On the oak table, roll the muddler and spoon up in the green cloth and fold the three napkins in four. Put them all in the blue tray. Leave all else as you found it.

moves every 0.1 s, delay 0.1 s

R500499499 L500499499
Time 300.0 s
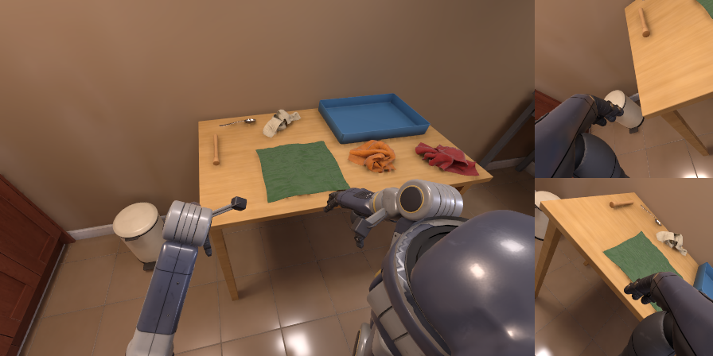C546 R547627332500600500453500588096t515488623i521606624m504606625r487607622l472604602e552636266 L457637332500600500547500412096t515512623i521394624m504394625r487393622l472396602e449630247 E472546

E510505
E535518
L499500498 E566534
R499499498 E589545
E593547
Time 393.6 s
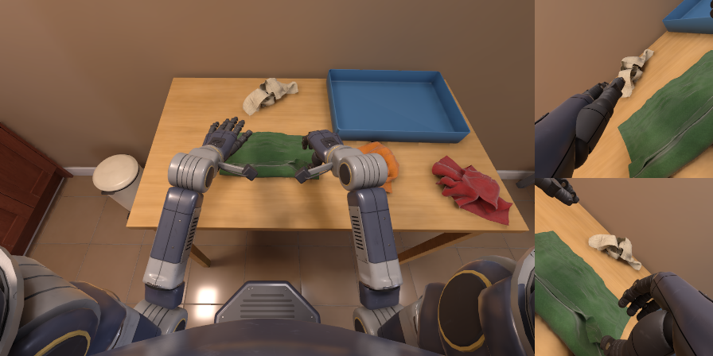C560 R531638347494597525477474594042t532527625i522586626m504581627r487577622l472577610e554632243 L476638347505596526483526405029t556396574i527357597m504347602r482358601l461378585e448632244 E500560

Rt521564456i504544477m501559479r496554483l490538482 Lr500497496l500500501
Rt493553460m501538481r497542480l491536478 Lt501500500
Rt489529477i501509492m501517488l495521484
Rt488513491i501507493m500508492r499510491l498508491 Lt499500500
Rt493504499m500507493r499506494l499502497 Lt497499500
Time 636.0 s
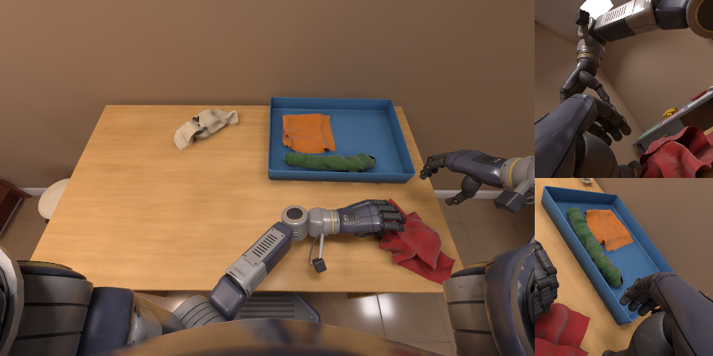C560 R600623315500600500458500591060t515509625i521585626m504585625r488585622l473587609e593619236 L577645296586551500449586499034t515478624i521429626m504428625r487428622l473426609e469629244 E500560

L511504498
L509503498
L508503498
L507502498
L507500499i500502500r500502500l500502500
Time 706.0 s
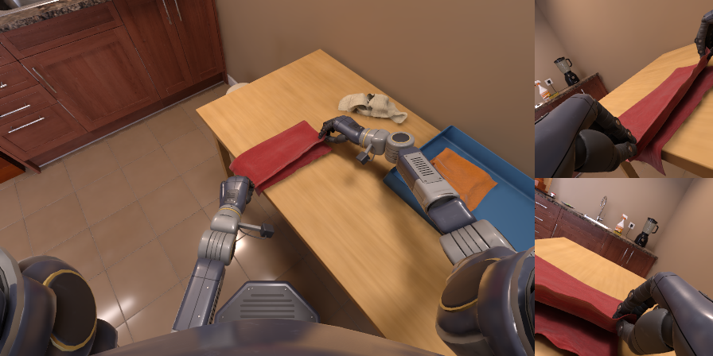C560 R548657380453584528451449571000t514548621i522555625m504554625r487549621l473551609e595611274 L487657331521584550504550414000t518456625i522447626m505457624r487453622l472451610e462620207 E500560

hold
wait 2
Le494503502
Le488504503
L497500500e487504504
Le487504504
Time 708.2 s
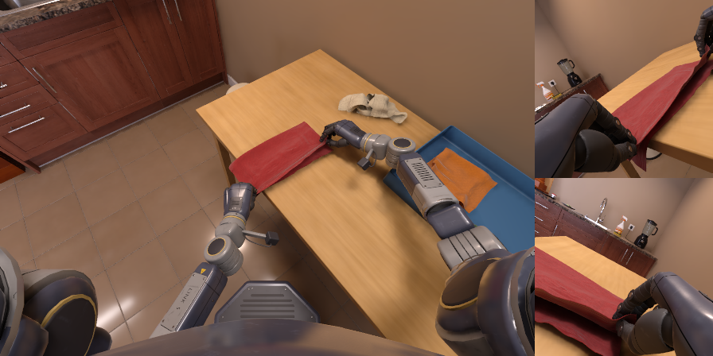C560 R550660378453583530451447569000t514548621i522555625m504554625r487549621l473551609e594613272 L489661329519583553504553415000t518456625i522447626m505457624r487453622l472451610e445623210 E500560

R501500499
L497501499500499500500
hold
hold
hold
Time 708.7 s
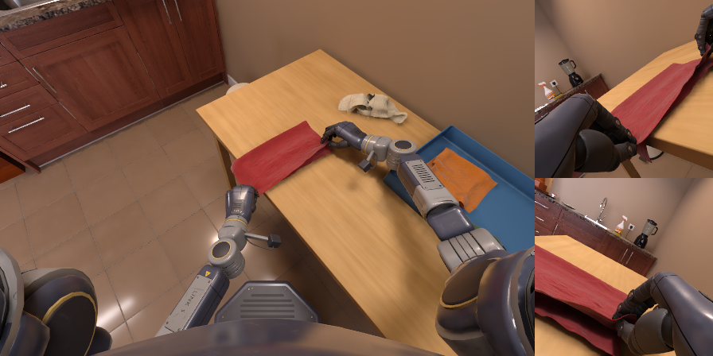C560 R550660377453583530451447570000t514548621i522555625m504554625r487549621l473551609e594613271 L489663328518583553505553415000t518456625i522447626m505457624r487453622l472451610e446623209 E500560

R500498500501499500500
hold
R501499500
L497501499
R502498499501501501500
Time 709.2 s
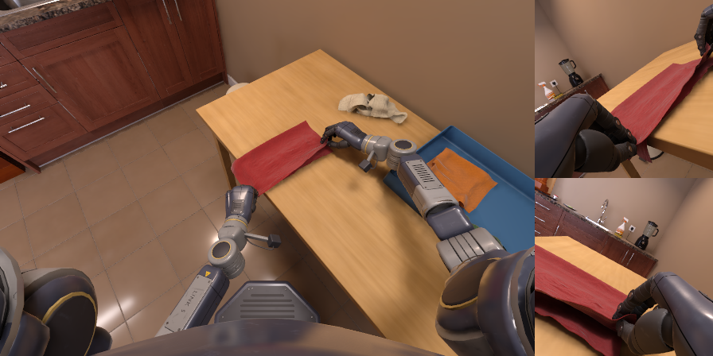C560 R550660377453583530451447569000t514548621i522555625m504554625r487549621l473551609e594613272 L489663328518583553505553415000t518456625i522447626m505457624r487453622l472451610e446623209 E500560

R502498499 L497501498
R502498499501500500500 L497501498
R503498499 L497500497
R505497497 L497500495
R507496495 L498499492
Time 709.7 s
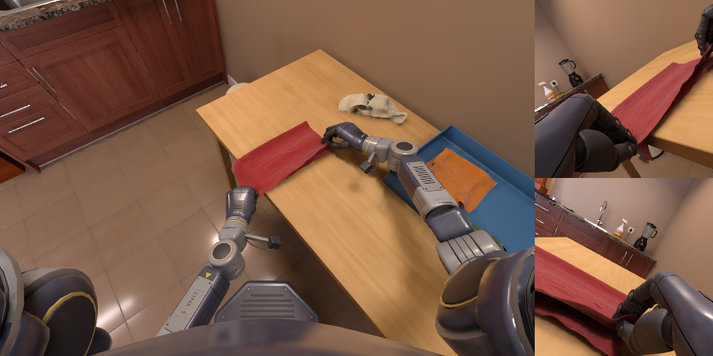C560 R551660377452582531451446568000t514548621i522555625m504554625r487549621l473551609e594614271 L490663327518583553505553415000t518456625i522447627m505457624r487453622l472451610e446623209 E500560

R508494493e508497494 L497498489
R509492492 L496498487500500501500
R511491493 L494498487
R511490493i498484493 L493497488500500500500
R511487491500503499500m500493497 L491496487500501501500
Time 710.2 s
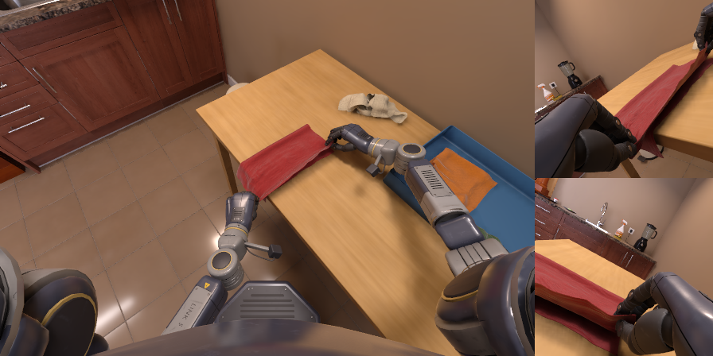C560 R554658372452582531451446568000t514548621i522556626m504554625r487549621l473551609e597614266 L490661322519583553503553415000t519455624i522446627m505456624r487453622l472451610e445620204 E500560

R511484489499505498500 L489496485500501502500
R511480487499507498500t503519490 L486494484501502502500
R511477486499509498500m501493497 L485493483501503503500
R511475486498510497500e521485477 L484493483501502504500
R512475486498511497500e525478480 L483493484501502503500
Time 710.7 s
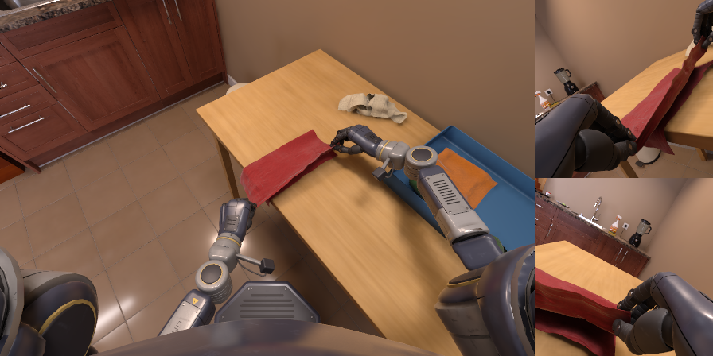C560 R556650365456584533455448573000t519546622i523558626m503553625r487549621l473551609e602613255 L488657315522582553497555417000t520454624i523445627m505458623r487453622l472451610e441614197 E500560

R510477487498510497500i497481492e524475483 L485494486501503503500
R510479489499509497500e522474488 L486495487501502503500t502480489
R508484493499508498500 L487496490501501502500
R501490493 L493496494501502501500t503482490
R499495496500501500500 L497499498
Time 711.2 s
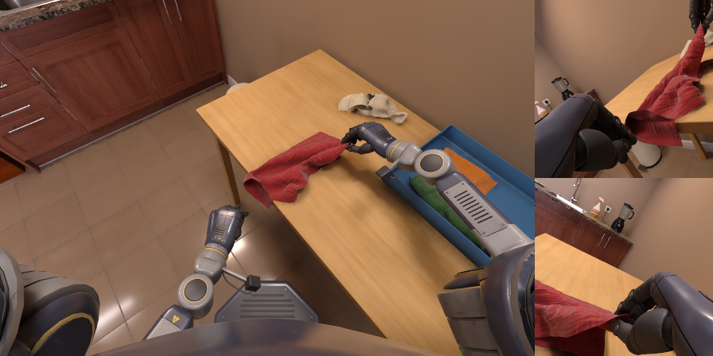C560 R560639358466587536465453581000t520546622i521558626m504551624r487549621l473551609e614600248 L482653308521581554490557418000t515447621i523445627m505461621r487453622l472451610e431608193 E500560

R499498498500501500500
Lt500510503i498505498m499489504r500496500l500496500
hold
hold
Lt500496498i498513495m499493503
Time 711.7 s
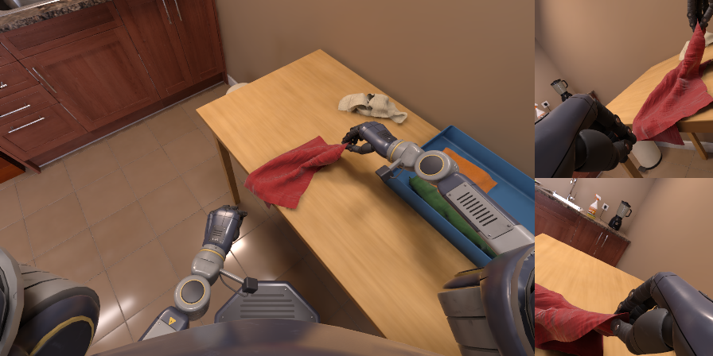C560 R559638357467587536466453582000t520546622i521558626m504551624r487549621l473551609e615598247 L482653307521581554489557419000t516449622i523443627m505459621r487450621l472448610e430608193 E500560

Lt500498499i498511497
Lt499504501i499507498m499492504
Lt499505501
Lt499506501i499506498
Lt498504500
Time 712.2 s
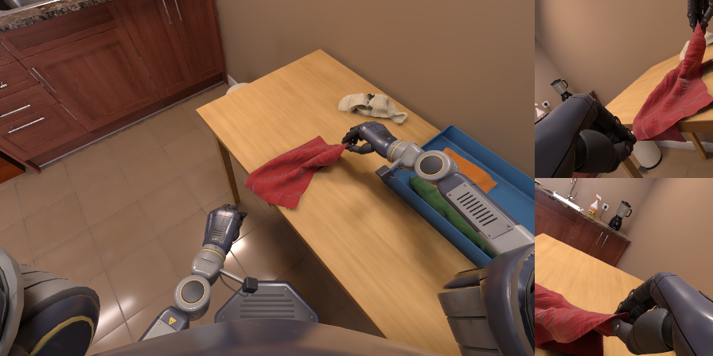C560 R559638357467587536466453582000t520546622i521558626m504551624r487549621l473551609e615598247 L482653307521581554489557419000t516452622i522445627m505458621r487449622l472447610e430608193 E500560

Lt499502500
hold
Lt498502500i500503499m499493504
hold
Lt498503500
Lt498503500i500502500
Lt498503500i500501500
Lm498493505
L500499499t497505501i500501500m498492505r500499500
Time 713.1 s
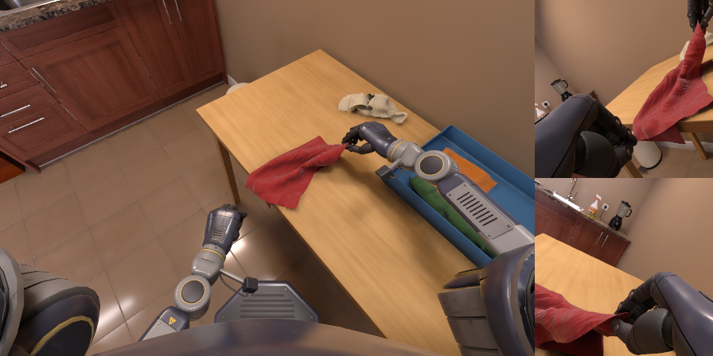C560 R559638357467587536466453582000t520546622i521558626m504551624r487549621l473551609e615598247 L482653307521581554489557419000t516453621i523446627m504457621r487449622l472447610e430608193 E500560

L501499499t497508501i500498501m498491504r500498500l500498500
L503500499501500501500t498515502i501491501m498489502r500492500l500495500
L504500500t499511502i500490502m500493501r500494500l500495500
L505500500500500501500t501511501i500488501m501490500r500491500l499491500
L506500500t501503501i498498499m500495500r500497500l500495500
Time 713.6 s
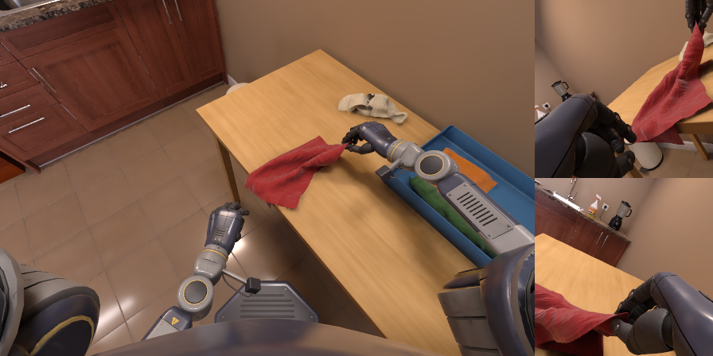C560 R559638357467587536466453582000t520546622i521558626m504551624r487549621l473551609e615598247 L483653308520581555488558419010t513466622i524439628m502444626r487443621l472443610e431609193 E500560

L507500500500501501500t501506501i499494499m501492499r500492500l500493500e511501499
L507500500501501502500t501501501i499500498m501498500r500497500e511501499
L507499500501501502500t501505501i499495499m501493500r500492500l501492500e510502500
L508499501500501502500t500501500i499500499m501498500r500498500l501497500e510503500
L508499501t500506500i499494499m500493499r500493500l500493500e510503501
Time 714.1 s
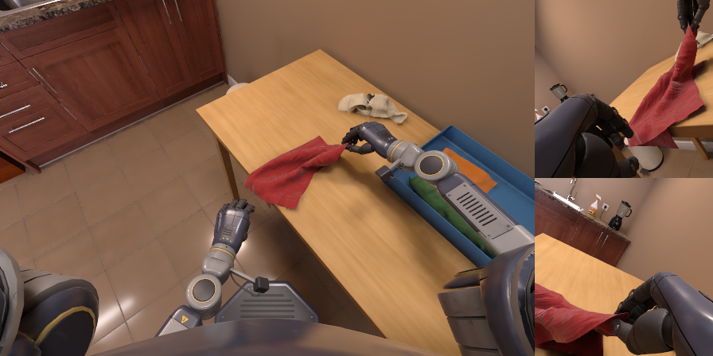C560 R559638357467587536466453582000t520546622i521558626m504551624r487549621l473551609e615598247 L487653308518582555486557419023t514472624i522434626m503435626r487435622l472433610e437609192 E500560

L509500501501501501500t500501500i500499499m500498499r500499500l500499500e509502501
L509500501501501502500t501506501i500494500m500493500r500493500l500493500e509502502
L509500501t501501501i500499500m500498501r500498500l500498500
L509500501500501502500t501507500i500493500m500493500r500493500l500492499
L508499501t500501500i500499500m500499500r500499500l500499499
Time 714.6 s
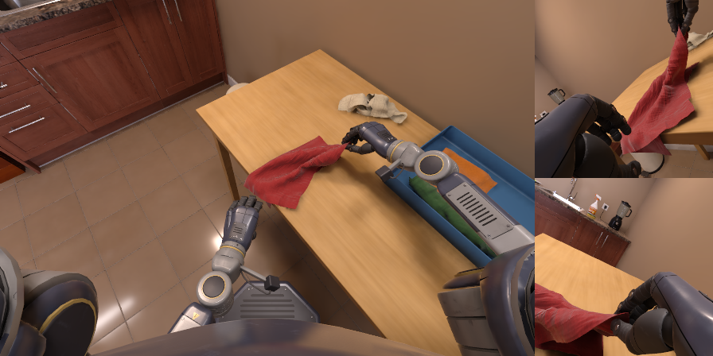C560 R559638357467587536466453582000t520546622i521558626m504551624r487549621l473551609e615598247 L492654309516582555483557420035t515478625i521428626m504428625r487427622l472426610e442611193 E500560

L508499502501501501500t500507500i500493500m500493500r500493500l500493500
L508500502501501502500t500501500i500499500m500498500r500498500l500498500
L508500501t500508500i500492500m500492500r500492500l500493500
R499500499 L508501501500501501500t500501500i500499500m500498500r500498500l500497500
L509501502500501501500t500508500i500493500m500493500r500493500l500493500
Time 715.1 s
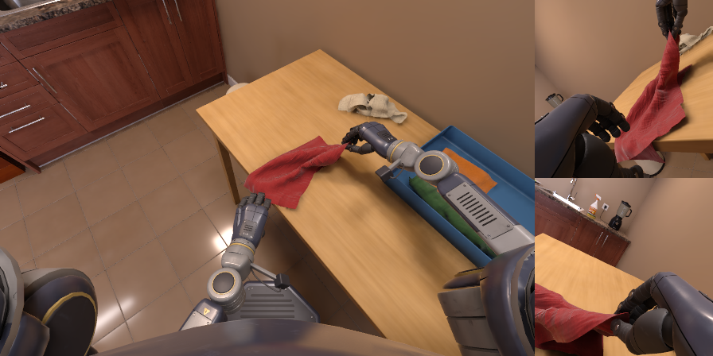C560 R559638357467587536466453582000t520546622i521558626m504551624r487549621l473551609e615598247 L497654311514582556480557421047t515483625i521422626m504422625r487421622l472420609e446613195 E500560

R499500499 L509501503501501501500t500502500i500499500m500498500r500499500l500496500
R498500499 L509502503501501502500t500508500i500492500m500493500r500493500l500494499
R498501499 L510503503500502502500t500504500i500499500m500498500r500498500l501498500
R497502498 L510504504t500509500i500492500m500493500r500492500l500495499
R498502498 L511505504500502501500t500505500i500497500m500497500r500498500l500499500
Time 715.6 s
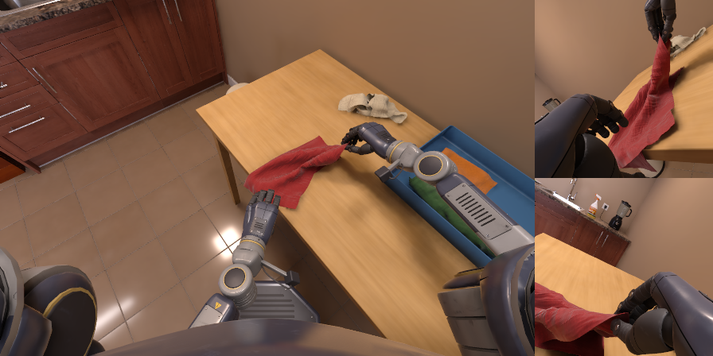C560 R559639357467587536466453582000t520546622i521558626m504551624r487549621l473551609e615598247 L503655313513582556476557422063t515492625i521414626m504414626r487414622l472411609e449615198 E500560

R498501498 L511505503500502502500t500509500i500490500m500491500r500491500l500493497e506506507
R498502499 L510505503t500505500i500495500m500497500r500497500l500497499e506505508
R497502499 L510505504501501501500t500509500i500490500m500491500r500490500l500492496e503506509
R497502498 L510506504501502501500t500504500i500496500m501497500r500496500l500497499e502507510
R497503498 L509507503500502501500t500506499i500494499m501492499r500492500l500494497e501507510
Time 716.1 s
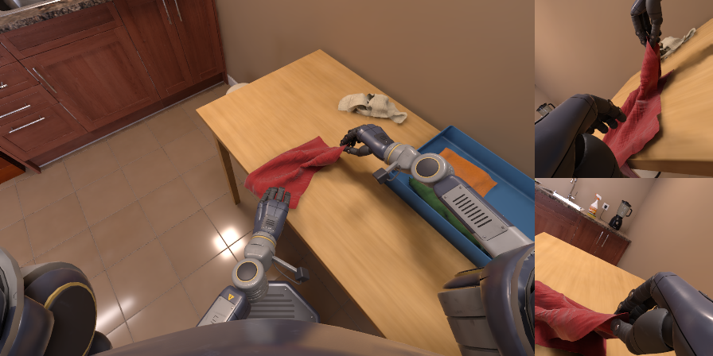C560 R558641357466587536466453582000t520546622i521558626m504551624r487549621l473551609e614599247 L509658315512582556472557422082t515502625i521404626m503406626r487406622l472404607e452619203 E500560

R497502498 L508506503500501501500t500503499m500496499r500496500l499496498
R497502498 L507506503500501501500t500505499i500495499m500494500r500494500l500495497
R497502498 L506507502500501501500t500501500i500498500m500499500r501499499l500499500
R497503498 L506507502t500502499i500498499m500497500r501497499l500498499
R498503498 L504507502t500501500
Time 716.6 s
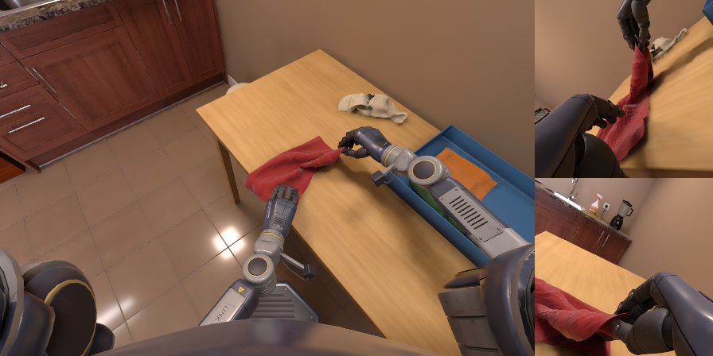C560 R557642356467587536466453582000t520546622i521558626m504551624r487549621l473551609e613600246 L515662317511583555469556423096t515510624i522396625m504398625r487397622l472398603e452622208 E500560

R498503499 L503508501r500498500
R497503498 L502509500l500499499
R496503498 L501511500i500496499
R497503498 L501512500
R497503498 L502510500
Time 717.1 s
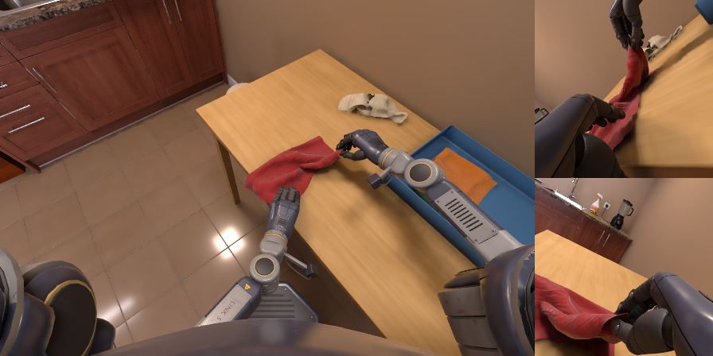C560 R556644356467587536466453582000t520546622i521558626m504551624r487549621l473551609e612602246 L517667319511583555469556423096t515511623i521400626m504396625r488395621l473399604e450625213 E500560

R498502498 L501507500
L500504499
R499500499
hold
hold
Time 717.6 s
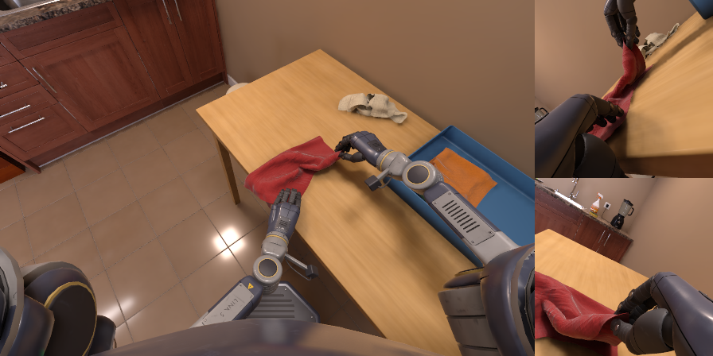C560 R556646356467587536466453582000t520546622i521558626m504551624r487549621l473551609e612603246 L517671319511583555469556423096t515511623i521395625m504396625r488395621l473400605e449626216 E500560

L498500499t500499500i500502500r500501500
R498499499 L496500497
R497500498 L494500494501500500500i499503501m500501500r500502500l499498499
R496501497 L492500492502500499500i499503501
R496501496 L490500491t500499501i500505502m500502501
R495501496 L488500490502500500500m500502500
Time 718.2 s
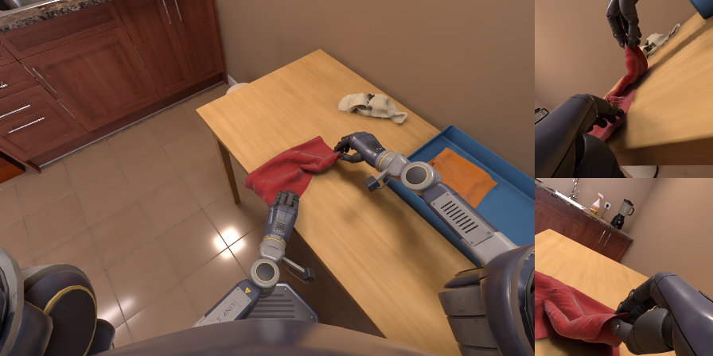C560 R555646355467587536466453582000t520546622i521558626m504551624r487549621l473551609e612603246 L515671317512582557469557424096t515509624i521396625m504397625r488397621l473400605e447625214 E500560

R495502496 L487501489502500500500t500498501i500505501m500502500r500501500l500499500
R495502496 L487501488502500499500
R495501496e501498501 L487500489502500499500t500498500m500501500r500502500
R495501497e502497501 L488501489t500496501i500501501m500502500r500506500l500503502
R496501497 L490501491501500500500t500490502i500503501m500503500
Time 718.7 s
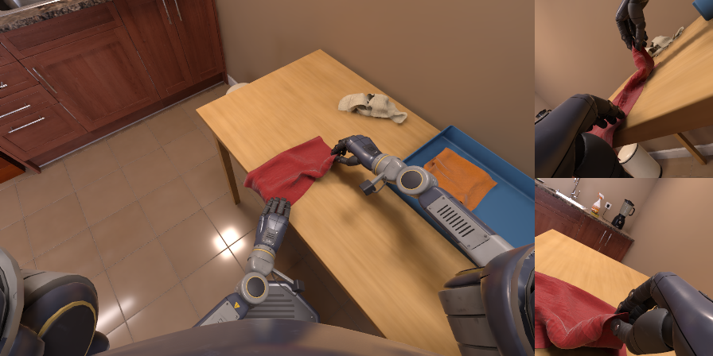C560 R553648354467587536466453582000t520546622i521558626m504551624r487549621l473551609e612603245 L509671312513579560469560426094t515508624i521400626m504399625r488398621l472400604e440623210 E500560

R497501497 L493500494t500499500i500502500m500501500
L495500496t500494501i500507501m500502500r500502500l500502501
L497500497500500499500t500505499i500501500m500499500r500497500l500496498
R499499499 Li500501500
L499501499m500499500
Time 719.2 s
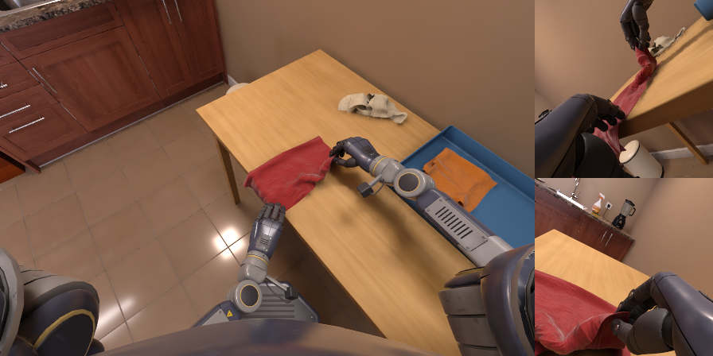C560 R552648353467587536466453582000t520546622i521558626m504551624r487549621l473551609e612603245 L506671309514578561470562427085t515501626i521400625m504401625r488403621l473404607e436621208 E500560

Lt500502499
hold
Li500502500
Li500503501
hold
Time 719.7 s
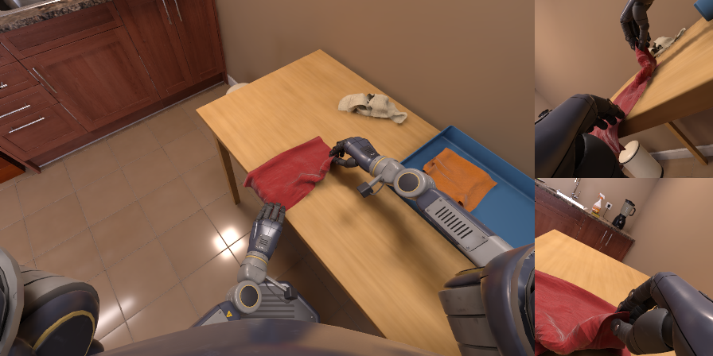C560 R552648353467587536466453582000t520546622i521558626m504551624r487549621l473551609e612603245 L506671309514578560470562427091t515506624i521400625m504400625r488401621l473402605e436622208 E500560

Lt500499500r500501500l499500500
L499498499501500500500i500503500m500501500
L499497500503500499500t500498500i500503500m500502500
L499496500504500498500t500496500r500505500l500502501
L499495500505500497500t500499500i500501500m500502500r500502500l500499500
L498496499506501496500t500496500i500503500r500506500l500503501
L498498499506501496500t500499500i500502500m500503500r499500500l500499500
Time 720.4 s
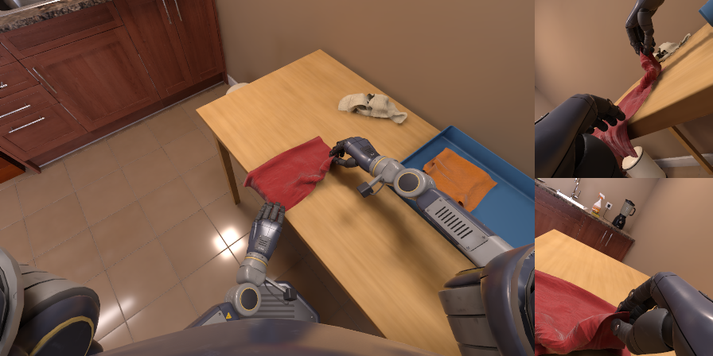C560 R552648353467587536466453582000t520546622i521558626m504551624r487549621l473551609e612603245 L506670309516574565471567431085t515502624i521403625m504402625r488404621l472404607e433622210 E500560

L498499500506501496500t500496500m500501500r500504500l500502501
L498500500507502496500t500499500i500501500m500502500r500500501l499498499
L497500499508503496500t500496500i500502500
L497501499508503496500t500499500m500502500r500501500l500499500
L497501500507503496500t500497500
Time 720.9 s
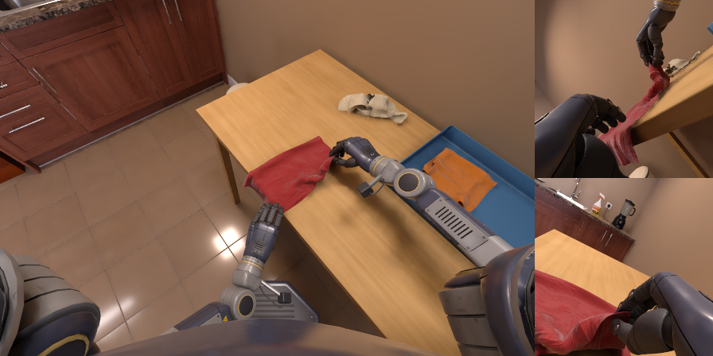C560 R552648353467587536466453582000t520546622i521558626m504551624r487549621l473551609e612603245 L505669309524564573475577441079t515499625i521406625m504405625r488406622l473408608e428624216 E500560

L497500500507502496500t500490500i500505500m500504500r500503499l500499500
L498500499505502496500t500500499i500501500m500501500r500501500
L499500499503502498500t500493500i500505500m500503500e496502509
L499500500502501499500t500505500i501500500
Lt500503500
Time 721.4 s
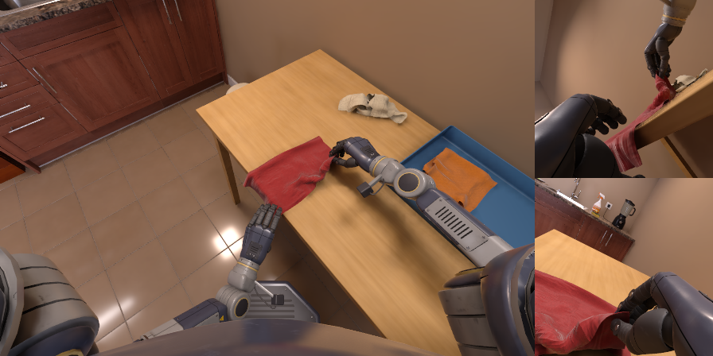C560 R552648353467587536466453582000t520546622i521558626m504551624r487549621l473551609e612603245 L505669310532554578478584451070t515494624i521410625m504408625r488409622l473408608e425625221 E500560

Li500499500
hold
Lt500503500i500498500m500498500r500498500l499497499
L500501501i500497500
L500504505501501499500i500498500
L500505508501503498500t500503500i500497500m500497500r500497500l500497499e500504513
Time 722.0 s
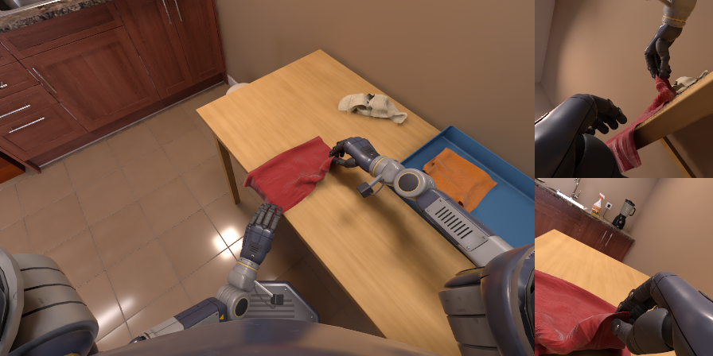C560 R552648353467587536466453582000t520546622i521558626m504551624r487549621l473551609e612603245 L505669310532553578478585452075t515498624i521409625m504408625r488407622l472407608e426625222 E500560

L502505510501503498500r500498500l500498499e499505515
L503503511501502498500t500503500i500497500m500497500r500497500l500498499e502505513
L503501511502502499500i500498500l500498499e504504510
L504499510t500502500i500498500m500498500r500498500l500497499e504503510
L506497511501501499500i500498500m500498500r500498500l500496498e504503511
